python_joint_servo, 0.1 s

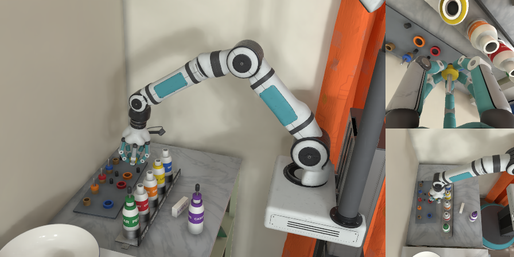R joints 2 36 89 2 46 -78, 693 -15 178, 15 2 -99, 27 96 6, 25, tips 0 -21 146, 22 -7 146, 12 17 146, -12 16 145, -19 -6 146. Torso joints 757. Base. Camera 139 1166 995, 23 -85 -46, -96 -28 4
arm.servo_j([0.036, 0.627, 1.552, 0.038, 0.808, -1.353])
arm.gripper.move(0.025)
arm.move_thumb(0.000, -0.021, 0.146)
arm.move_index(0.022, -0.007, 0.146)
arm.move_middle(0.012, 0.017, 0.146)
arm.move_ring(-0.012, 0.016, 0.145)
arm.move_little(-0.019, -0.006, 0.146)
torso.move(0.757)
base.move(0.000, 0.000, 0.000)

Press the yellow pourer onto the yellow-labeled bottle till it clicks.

arm.servo_j([0.092, 0.526, 1.673, 0.043, 0.809, -1.412])
arm.gripper.move(0.011)
arm.move_thumb(0.000, -0.009, 0.139)
arm.move_index(0.001, -0.001, 0.135)
arm.move_middle(0.000, 0.001, 0.134)
arm.move_ring(-0.001, 0.002, 0.135)
arm.move_little(0.001, 0.001, 0.135)
